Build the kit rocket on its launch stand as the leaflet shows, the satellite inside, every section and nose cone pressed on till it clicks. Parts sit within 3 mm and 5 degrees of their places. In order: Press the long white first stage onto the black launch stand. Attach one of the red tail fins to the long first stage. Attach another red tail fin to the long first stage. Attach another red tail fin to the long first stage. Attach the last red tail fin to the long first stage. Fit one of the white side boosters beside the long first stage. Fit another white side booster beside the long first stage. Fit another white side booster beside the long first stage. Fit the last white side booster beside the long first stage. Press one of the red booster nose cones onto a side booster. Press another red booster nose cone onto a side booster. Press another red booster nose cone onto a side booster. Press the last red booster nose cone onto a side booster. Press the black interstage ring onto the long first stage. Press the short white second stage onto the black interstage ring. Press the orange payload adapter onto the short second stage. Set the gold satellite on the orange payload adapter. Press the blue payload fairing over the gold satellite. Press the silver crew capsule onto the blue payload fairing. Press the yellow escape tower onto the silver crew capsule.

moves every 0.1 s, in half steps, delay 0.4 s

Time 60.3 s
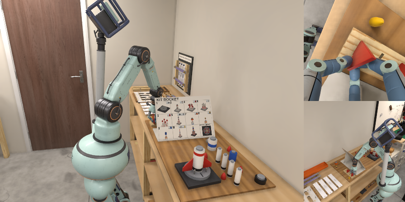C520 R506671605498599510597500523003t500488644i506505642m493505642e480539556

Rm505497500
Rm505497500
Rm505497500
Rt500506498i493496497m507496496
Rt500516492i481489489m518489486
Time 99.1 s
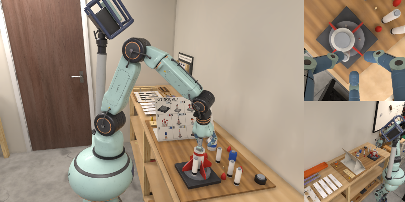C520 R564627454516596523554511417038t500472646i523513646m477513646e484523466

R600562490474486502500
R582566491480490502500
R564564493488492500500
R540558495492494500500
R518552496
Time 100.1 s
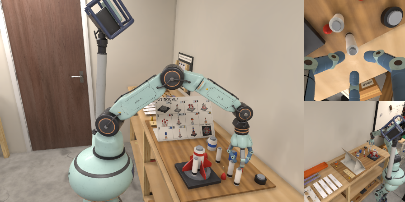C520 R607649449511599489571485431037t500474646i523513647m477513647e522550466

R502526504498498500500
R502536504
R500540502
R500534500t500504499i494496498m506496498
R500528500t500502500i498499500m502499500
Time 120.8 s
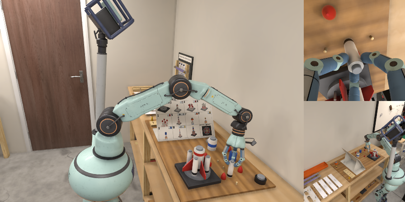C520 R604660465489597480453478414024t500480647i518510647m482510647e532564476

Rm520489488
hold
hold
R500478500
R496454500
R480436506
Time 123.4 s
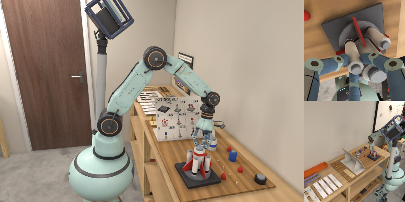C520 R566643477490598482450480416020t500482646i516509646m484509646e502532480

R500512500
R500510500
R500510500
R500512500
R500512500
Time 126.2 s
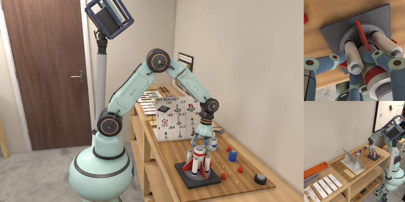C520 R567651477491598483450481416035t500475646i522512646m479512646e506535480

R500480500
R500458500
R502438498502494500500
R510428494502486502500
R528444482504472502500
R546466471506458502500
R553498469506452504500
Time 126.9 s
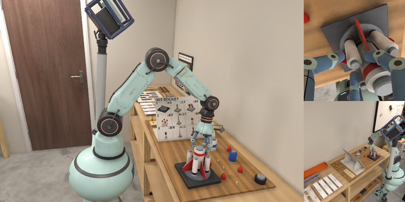C520 R567647477491598483450481416038t500473646i523514647m477514646e504533480

R548522471506452504500
R542534475506452502500
R538538477506450500500
R536542477506450500500
R538548477506450500500
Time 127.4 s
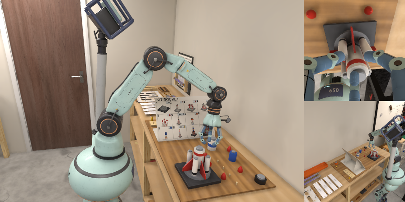C520 R575636472493599485477484404038t500473646i523514647m477514646e503533477

R538554477504452500500
R538560477504456500500
R532564479504464500500
R526564482502472500500
R516554490500482498500
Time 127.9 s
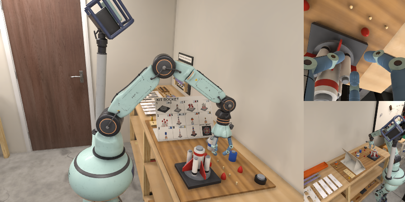C520 R587647466497599489523490403038t500473646i523514647m477514646e513541474

R506542496500492498500
R500522500
hold
R500500500
hold
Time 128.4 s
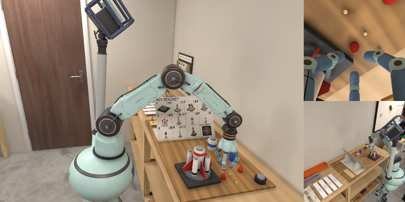C520 R595663461500600491551493414038t500473646i523514647m477514646e523552471

R500500500500498500500
R498490500504494498500
R498482498508488498500
R498480494510480496500
R498484494512476494500
R498492494514476494500
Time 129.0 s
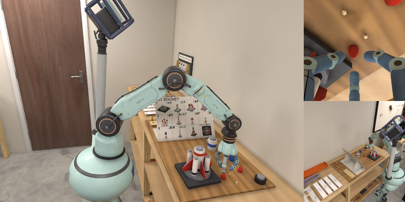C520 R595666461500600491552492415038t500473646i523514647m477514646e524553471

R498502492512478494500
R498516494508484496500
R498526498504490498500
R500520500
hold
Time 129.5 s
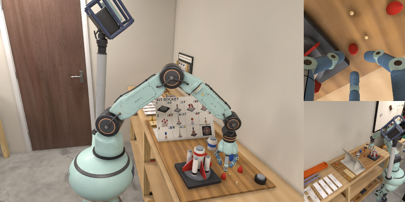C520 R594662460504600502567498425038t500473646i523514647m477514646e521550468

hold
hold
R500512500
R500524500
R500536500
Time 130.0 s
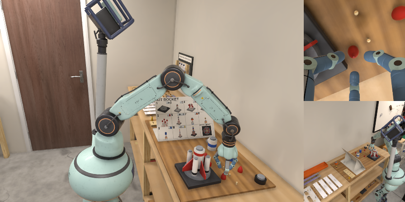C520 R594666460506600506573500431038t500473646i523514647m477514646e522551466

R500538500t500503501i498498500m502498501
R498534500t500502499i495497498m503498499
R500526500t500502500i498499499m502499500
R500514500t500503499i496497498m504498498
Rt500498501i501501501m499501501
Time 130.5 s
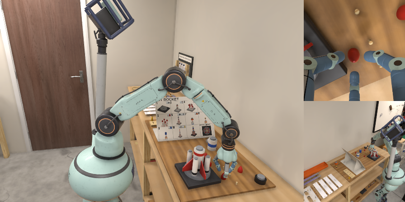C520 R594671459506600506573500431038t500473646i523514647m477514646e524553466

Rt500502499i497498499m503498499
Rt500503501i498499501m502499501
Rt500505500i499499500
Rt500503499i496498499m504498499
Rt500504500i497498500m503498500
Rm503498501
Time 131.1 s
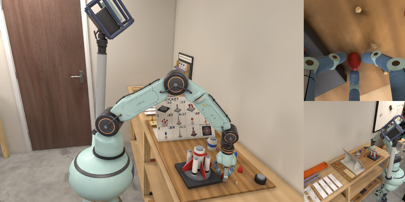C520 R594676460506600506573500431031t500475646i520511646m480512646e526556465

Ri498499501m502498501
Rt500498500i501501500m504498500
R500502500t500502499i497498499m503498498
Rt500506497i493496496m506496496
Rt500505498i494497497m505497497
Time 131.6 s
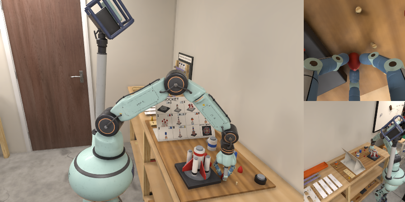C520 R594676459506600506573500431021t500481646i516509646m484510646e526556465

Ri495497498
Rt500504499
hold
hold
R500480500i495497498
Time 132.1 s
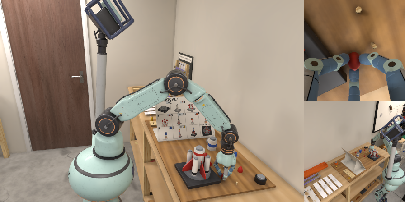C520 R594676459506600506573500431019t500482646i515509646m486508646e526556465

R498456502
R492434504502498500500t500505498i494497497
R482420506502496500500m506497498
R470404507500496500500i494496497
R460396511500494500500m507497497
R448394517500490500500t500506498i494495497
R440400519500490502500i493496497
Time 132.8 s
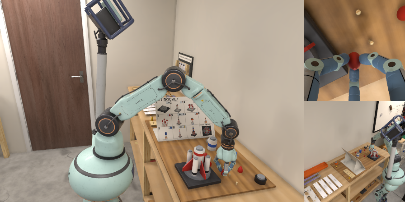C520 R593668460506600507573500432019t500482646i515509646m486508646e523551466

R432404521500488502500
R424412523500486502500
R414424527500486502500
R408440528500486502500
R410482526500488502500
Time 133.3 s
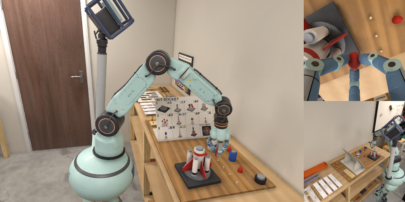C520 R581641463506600507577499437018t500482646i515509646m486508646e504533469

R422526525500492502500
R450556515500494502500
R476568508
R494562502
R500548500
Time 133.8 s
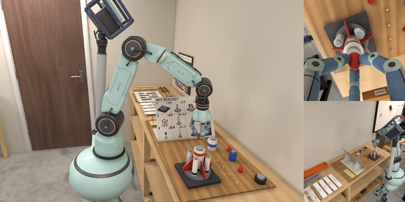C520 R558624469506600507584499447018t500483646i515509646m486509646e479521473

R498526500
hold
R500500500
hold
hold
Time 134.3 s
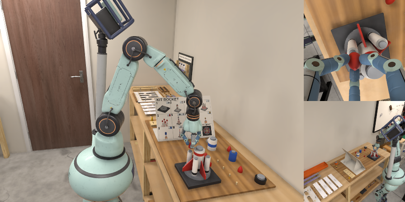C520 R551640471504600507586500449018t500483646i515509646m486509646e482522473

hold
hold
R498504502500500502500
R498508502
R500510500500500502500
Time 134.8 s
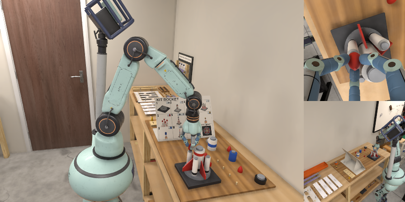C520 R551640471505600507586500449018t500483646i515509646m486509646e482522473

R500510500
R500510500
R500510500
R500512500
hold
hold
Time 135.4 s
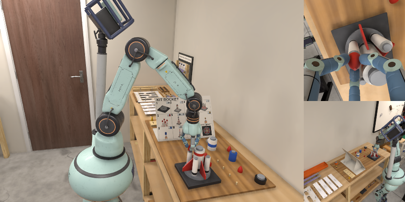C520 R550642472503600507586501449018t500483646i515509646m486509646e484523473

R500508500
R500514500t500514493i483490490m516492491
R500520500t500524485i471483478m528485479
R500524500t500531478i463479467m536480468
R500522500t500530480i464478468m535479468
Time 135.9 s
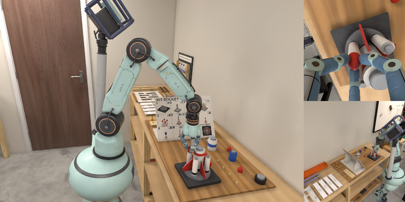C520 R550644472503600507586501449018t500483646i515509646m486509646e485523473

hold
hold
R500508500
R500498500t500523486i471482478m528483478
R500498500t500508496i489493494m511494494
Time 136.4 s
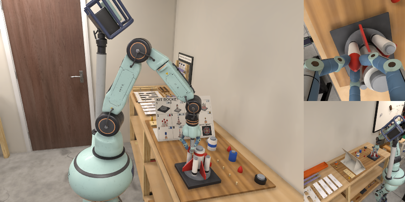C520 R550645471504600507586501449016t500484645i514509645m488508644e486523473

R498498500t500499500i501500500m500501500
Rt500497500i503501500m498502500
Rt500496500i504502500m496503500
Rt500492500i506503500m492504500
Rt500493501i506503501m492503501
hold
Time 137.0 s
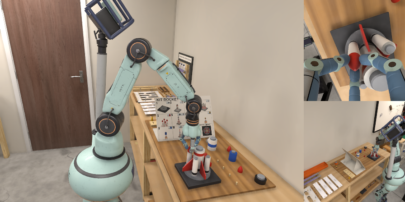C520 R550645471503600507586501449018t500483645i515509645m486509645e485523473

Rm497501501
hold
hold
R500478500
R502454502
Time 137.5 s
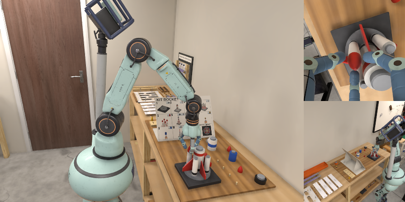C520 R550645471503600507586501449036t500474646i522513646m478513646e485523473

R502430502500496500500
R510420510498490500500
R535444535496478500500
R563480559496464500500
R575524569496454500500
R571556567496450500500
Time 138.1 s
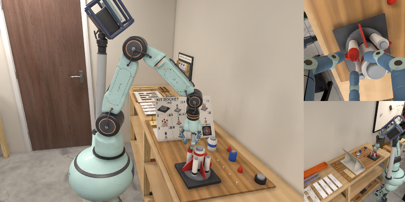C520 R550636472503600507586501450037t500474646i523513646m477513646e480521474

R563574561496448500500
R559580557496448500500
R557586553496452500500
R551588549496458500500
R541584541498470498500
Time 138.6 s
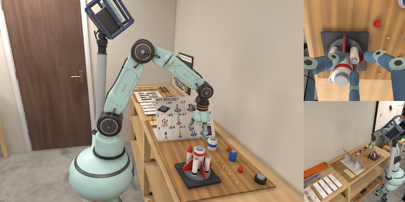C520 R565634486501600504598500482037t500474646i523513646m477513646e491526478

R532574529500480498500
R518562516500488498500
R508548506500494498500
R502526502
R500508500
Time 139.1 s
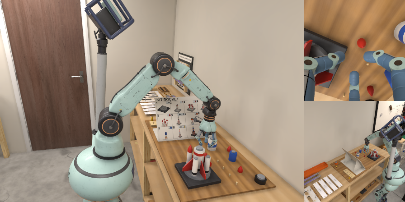C520 R579656500499600500597501522037t500474646i523513646m477513646e512541486

R498500500500500500500
hold
R500502500
R502512500
R502522500
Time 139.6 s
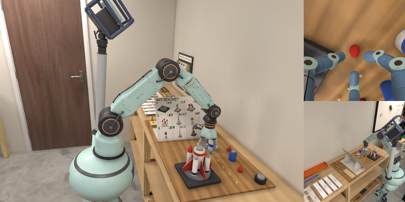C520 R582666503500600500596500528037t500474646i523513646m477513646e518547488

R502532500
R502536500
R500534500t500503500i496497499m504498499
R500524500t500502500i498499500m502499500
R500512500i497498499m503498499
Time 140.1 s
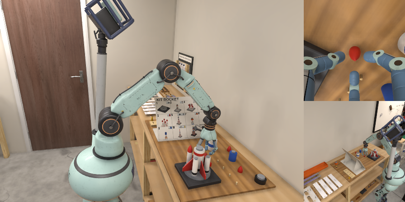C520 R582670503500600500596500528037t500474646i523513646m477513646e519548489

R500504500t500499501i501501501m499501501
Rt500503499i497498499m503498499
Rt500504500i498499501m502499501
Rt500505500
Rt500503499i496498499m504498499
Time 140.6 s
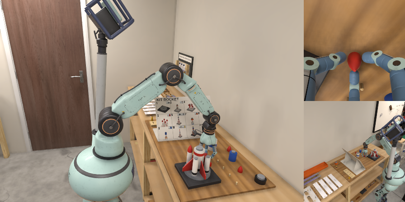C520 R582676503500600500596500528032t500475646i520512646m480512646e522552489

Rt500503500i497498500m503498500
Rt500504500i496498500m504498500
Rt500503501i497498501
Rt500499500i500499500m500499500
Rt500502499i496497498m504497498
Rt500505497i492495495m508495496
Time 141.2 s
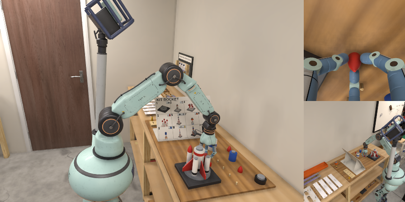C520 R582676503500600500596500528023t500481646i517510646m483510646e522552489

Rt500505498i494497497m506497497
Rt500506498i493497497m506497497
Rm506497497
Ri493496497m507497497
hold
Rm507496497
R500488500
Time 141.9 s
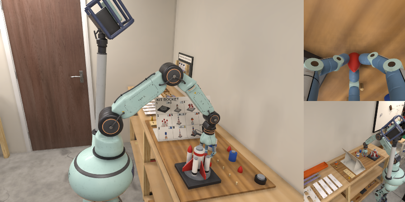C520 R582676503500600500596500528019t500482646i515509646m485508646e522552489

R498468500500498500500
R494446492500494500500
R488428480500490500500
R479414466500486502500
R471404456500480502500
